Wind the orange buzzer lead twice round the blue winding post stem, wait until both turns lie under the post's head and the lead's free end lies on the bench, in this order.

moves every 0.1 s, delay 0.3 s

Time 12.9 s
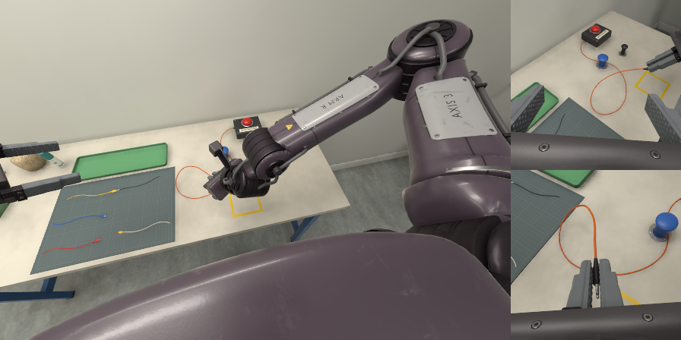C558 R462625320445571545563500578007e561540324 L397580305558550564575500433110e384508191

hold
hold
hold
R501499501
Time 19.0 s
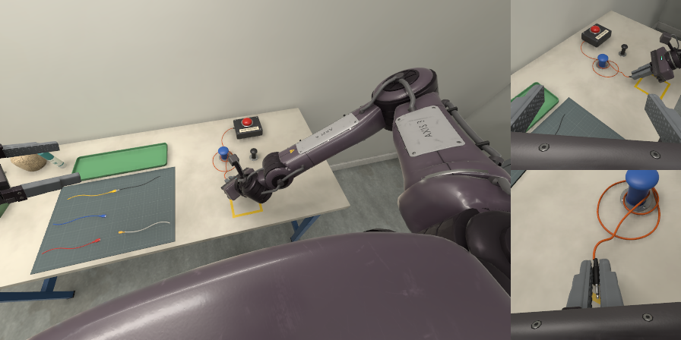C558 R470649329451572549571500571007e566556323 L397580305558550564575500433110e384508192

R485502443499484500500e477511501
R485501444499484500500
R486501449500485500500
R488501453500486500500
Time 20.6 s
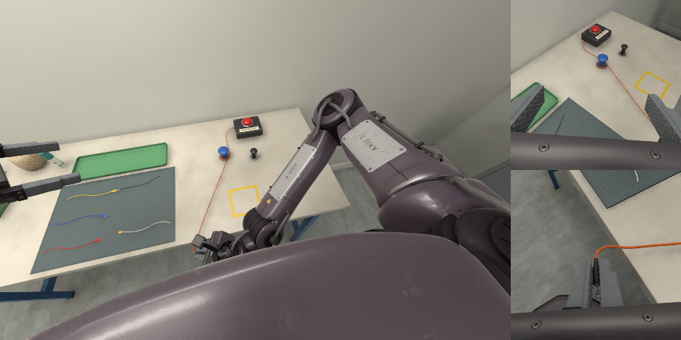C558 R454651272433572515522500597007e541566323 L397580305558550564574500433110e384508192

R512502540502510504500e537513496
R512505538502510504500e535514494
R510508532502510504500e526517492
R507510524502509504500e516520491
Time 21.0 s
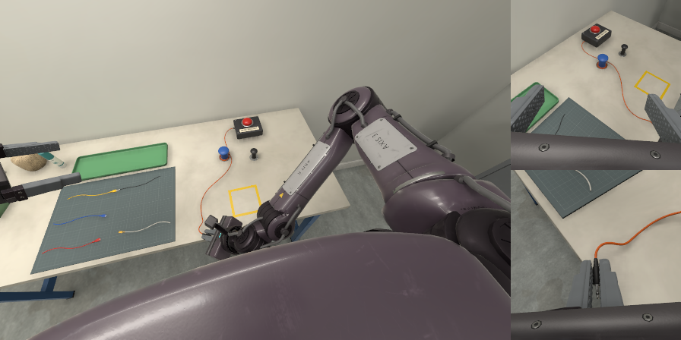C558 R457651286432569525535500594007e550566324 L397580305558550564574500433110e384508192

R504509512501506503500e509516493
R502506503500502501500e505511495
R501503500e503506497
hold
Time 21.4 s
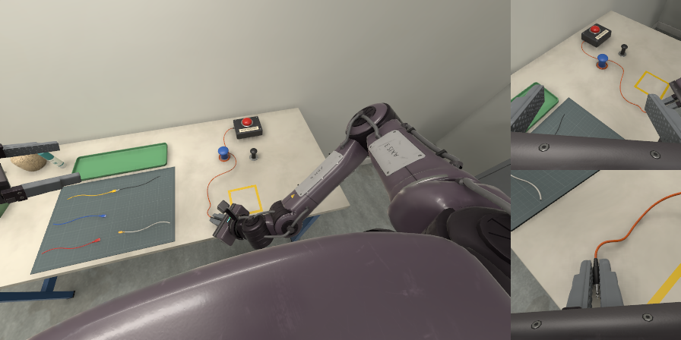C558 R460655298432564536547500588007e561573321 L397580305558550564574500433110e384508192

hold
hold
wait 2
R501500498
hold
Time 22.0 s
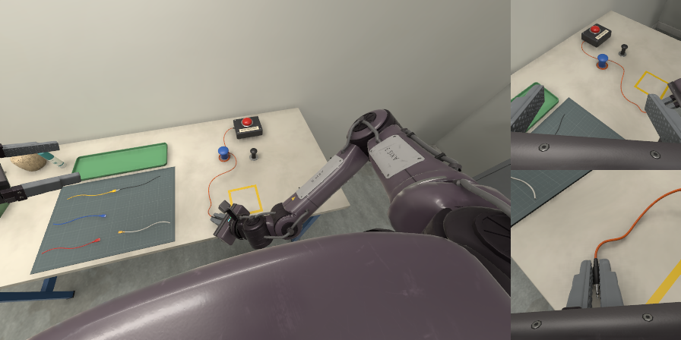C558 R460656299432564537548500588007e563576319 L397580305558550564574500433110e384508192

hold
hold
R502499500500500500526
hold
R501499499
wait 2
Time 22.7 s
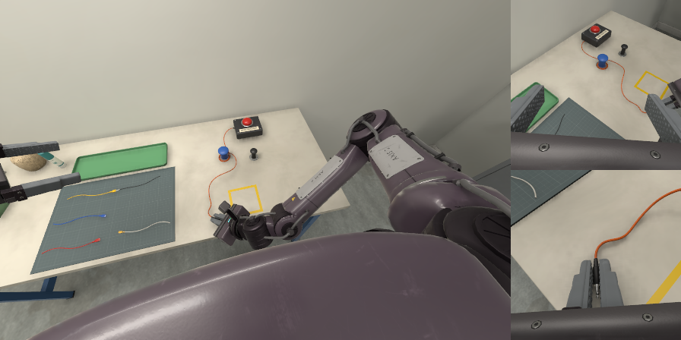C558 R461656299433564536548500588007e563576319 L397580305558550564574500433110e384508192

hold
R502493499e506499499
R503481499e512495499
R506469497e516489500
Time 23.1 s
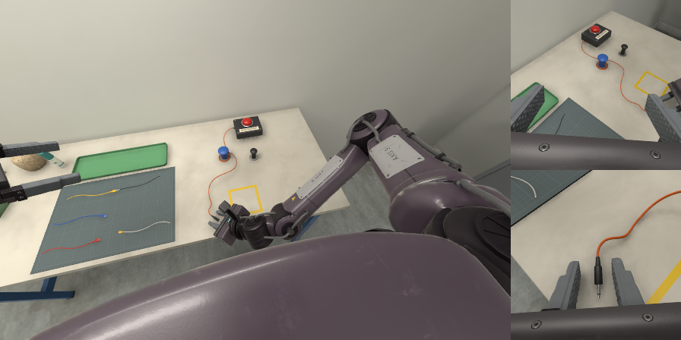C558 R461656299433564536548500588033e563576319 L397580305558550564574500433110e384508192

R510460494
R516458491
R521460488
R520469489
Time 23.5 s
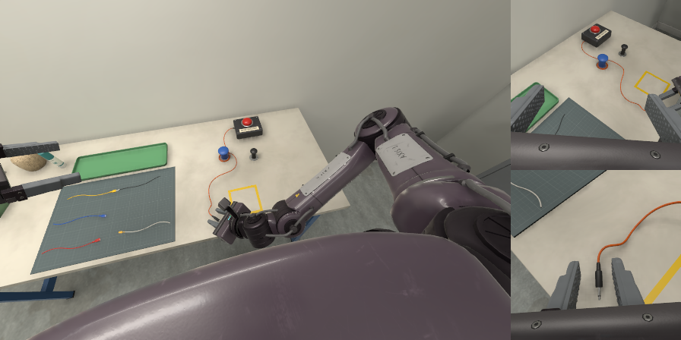C558 R462648298433564536548500588033e567573319 L397580305558550564574500433110e384508192

R514483492
R509492495
R507493496
R504492493500500501500e484478511
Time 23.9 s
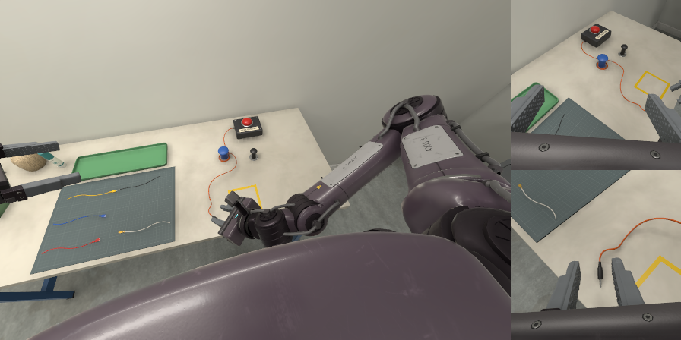C558 R469632294432564536548500588033e578566318 L397580305558550564574500433110e384508192

R505494493e455449525
R507498499501500500500e458451518
Re482477506
hold
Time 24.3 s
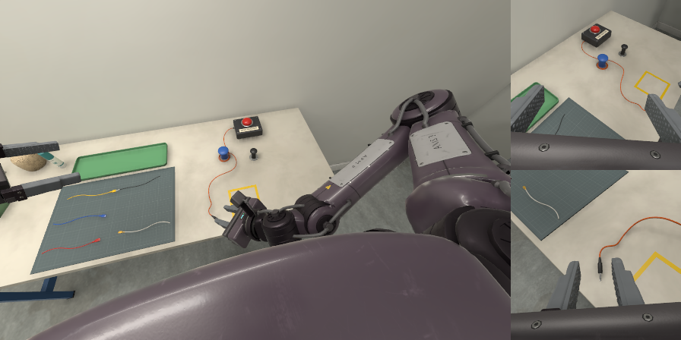C558 R472628291432564536547501588033e570554323 L397580305558550564574500433110e383508192

hold
hold
hold
R501500499
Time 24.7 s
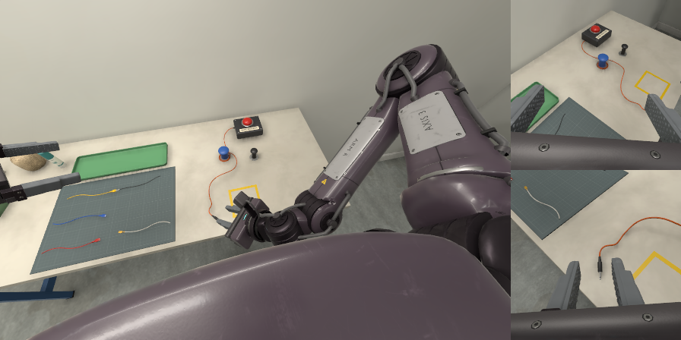C558 R473627292432564537547500588033e566547324 L397580305558550564574500433110e384508192

hold
hold
hold
hold
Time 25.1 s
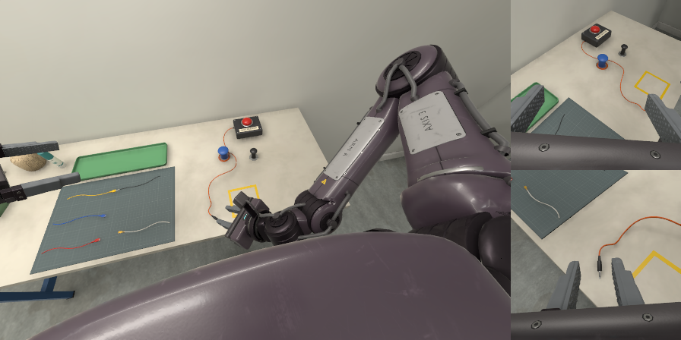C558 R473627292432564537548500588033e566548324 L397579305558550564574500433110e384508192

hold
hold
hold
hold
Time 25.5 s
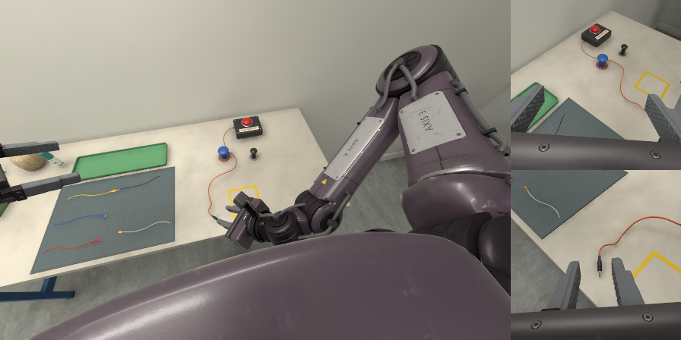C558 R473627292432564537548500588033e566548324 L397579305558550564574500433110e384508192

hold
hold
hold
hold
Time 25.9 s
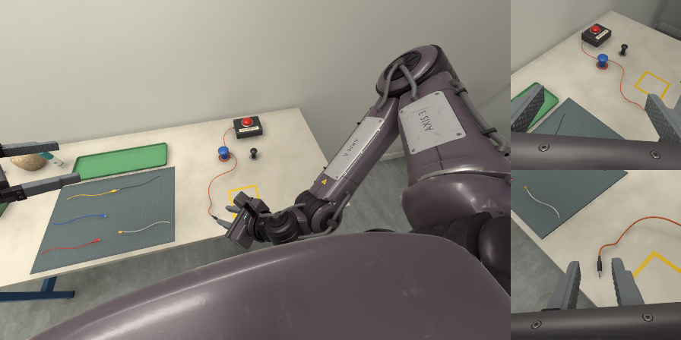C558 R473627292432564537548500588033e566548324 L397579305558550564574500433110e384508192

hold
hold
hold
hold
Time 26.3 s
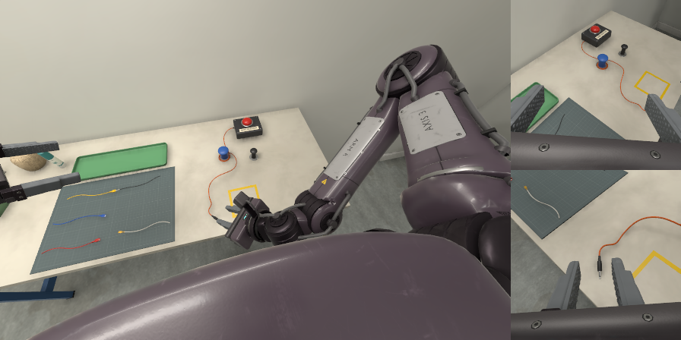C558 R473627292432564537548500588033e566548324 L397579305558550564574500433110e384508192

hold
hold
hold
hold
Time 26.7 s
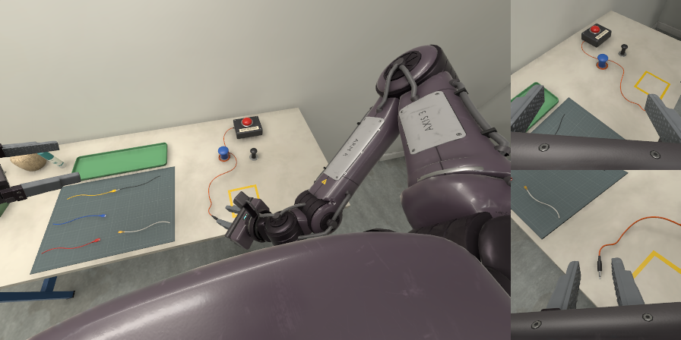C558 R473627292432564537548500588033e566548324 L397579305558550564574500433110e384508192

hold
hold
hold
hold
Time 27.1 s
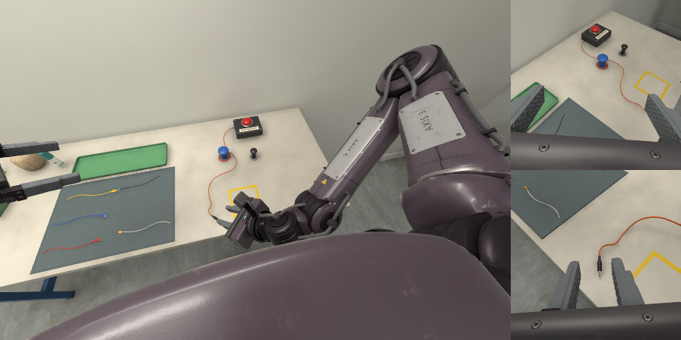C558 R473627292432564537548500588033e566548324 L397579305558550564574500433110e384508192

done
